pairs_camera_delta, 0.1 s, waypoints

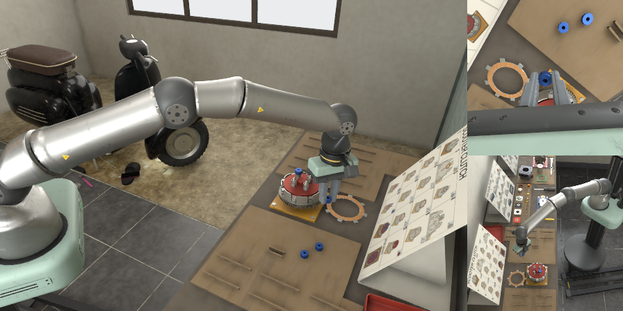R 242 108 911, 3 83 56, -96 18 -21, 18. Base. Camera 1506, -3 -83 -56

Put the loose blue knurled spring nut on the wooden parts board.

position x=+15 y=+55 z=-8 rotation rx=+1.3 ry=+34.5 rz=+23.1 grip=-18 | base forward=+0 left=+0 turn_left=+0.0
